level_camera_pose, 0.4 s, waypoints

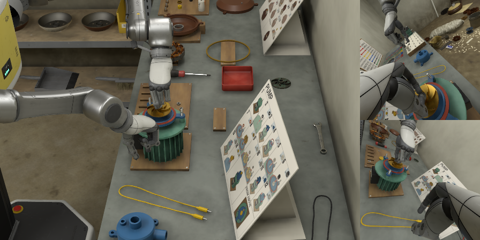R -146 1020 1253, 0 100 0, 76 0 65, 13, tips 15 30 134, 16 71 135, 7 47 81, -11 43 72. L -111 1060 1531, 1 100 1, 2 -1 100, 0, tips 18 -39 121, 19 -63 123, 7 -47 73, -10 -45 65. Base. Camera 1246, -2 59 81, 100 4 0
R464755563500600500576500565013t500500500i500500500m500500500r500500500 L472765633501600501502499600000t500500500i500500500m500500500r500500500 B500500500

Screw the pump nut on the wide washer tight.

Rm500500499 L472765633500600500534500594000m500500501r500500501
